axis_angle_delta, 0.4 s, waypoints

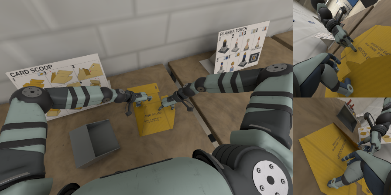R 407 -205 13, 1 0 -100, 15 99 0, 47, tips 12 -1 105, 12 79 106, 5 38 53, -8 36 47. L 461 -85 40, 4 -19 -98, -21 96 -20, 31, tips 12 -9 91, 13 -70 92, 5 -37 62, -9 -33 55. Base. Head -13 58. Camera 118 -16 664, 52 -12 -85, -23 -97 0

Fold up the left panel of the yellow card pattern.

right position: -0.2 -0.3 -1.1; rotation: -0.60 0.74 -0.31 0.6; gripper: 4.8; thumb: 0.0 -0.1 0.0; index: 0.0 0.1 0.0; middle: 0.0 -0.1 0.5; ring: 0.0 -0.1 0.3
left position: 0.1 5.5 1.5; rotation: -0.95 -0.31 0.03 2.6; gripper: 3.2; thumb: 0.0 0.1 -0.1; index: 0.0 0.0 0.0; middle: 0.0 0.0 0.0; ring: 0.0 0.0 0.0
base: 0.0 0.0 0.0
